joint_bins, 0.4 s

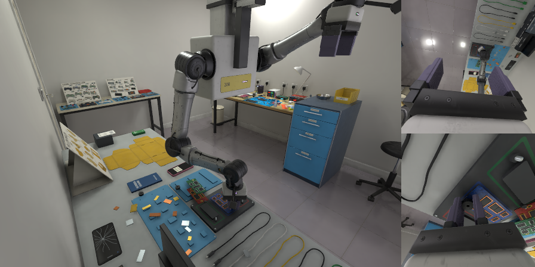R joints -10 11 -11 107 9 -95 51, 324 -232 839, 0 0 -100, -61 -79 0, 21. L joints 117 6 -92 76 116 -97 71, 508 -52 1435, 0 0 -100, 0 -100 0, 94. Torso joints 527. Base. Camera 751 -704 1449, -74 54 -40, 59 80 -2

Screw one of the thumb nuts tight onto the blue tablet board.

125 109 145 128 111 126 169 34 128 128 128 128 128 128 128 255 128 128 128 128
